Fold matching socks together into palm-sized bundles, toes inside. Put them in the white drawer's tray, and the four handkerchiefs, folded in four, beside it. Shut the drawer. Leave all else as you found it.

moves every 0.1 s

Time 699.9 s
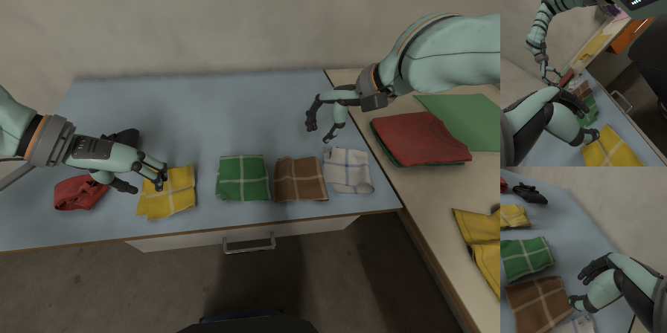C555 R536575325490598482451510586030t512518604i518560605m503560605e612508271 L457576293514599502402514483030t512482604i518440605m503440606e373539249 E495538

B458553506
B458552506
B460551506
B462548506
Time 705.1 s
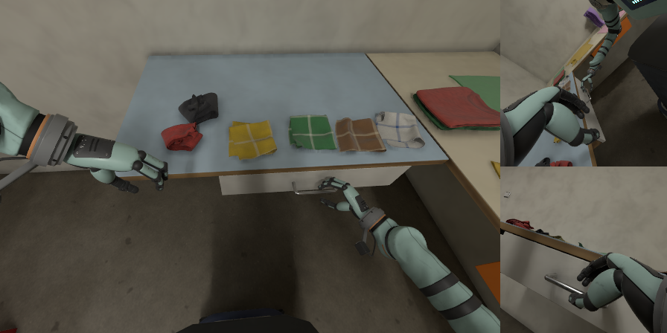C555 R554628318437563545491436576023t513522604i518557605m504557605e610604214 L457576294514599502402514483030t512482604i518440605m503440606e370539247 E495538

hold
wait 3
R500498500
hold
hold
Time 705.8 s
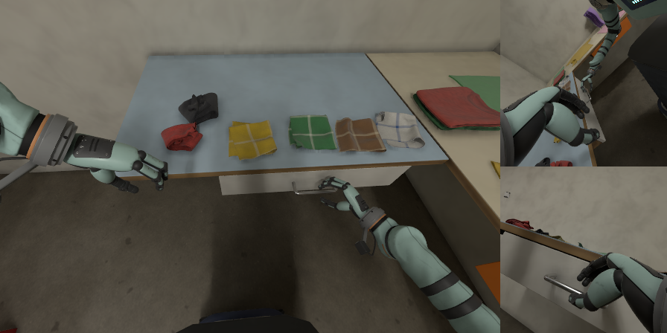C555 R554628318437563545491436576023t513522604i518557605m504557605e611604214 L457576294514599502402514483030t512482604i518440605m503440606e370539247 E495538

R497501501
R494504503
R492507505
R490508505
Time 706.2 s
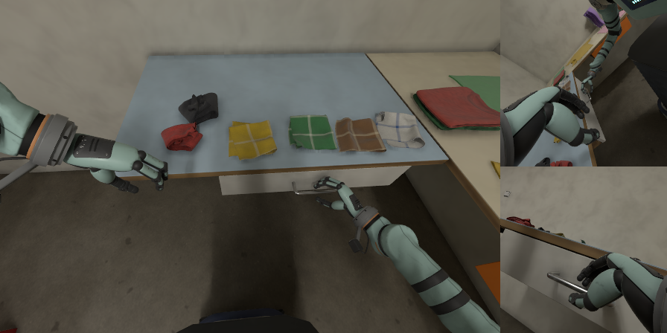C555 R551631320437563545491436576023t513522604i518557605m504557605e609606216 L457576294514599502402514483030t512482604i518440605m503440606e370539247 E495538

R491507505
R494504504
R497502501
hold
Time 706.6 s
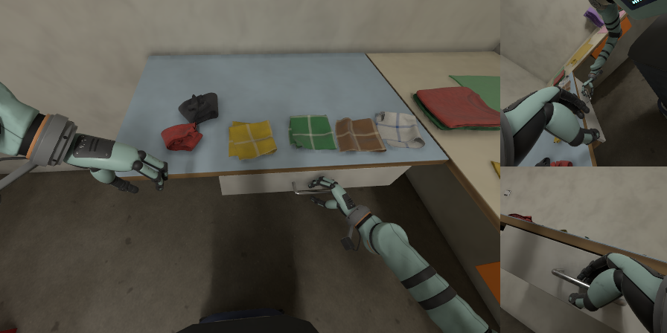C555 R549633321437563545491436576023t513522604i518557605m504557605e606608218 L457576294514599502402514483030t512482604i518440605m503440606e370539247 E495538

R500498499
hold
Rt500502500i500499500m500498500
Rt500503500m500499500
Rt501509498i500495499m500497499
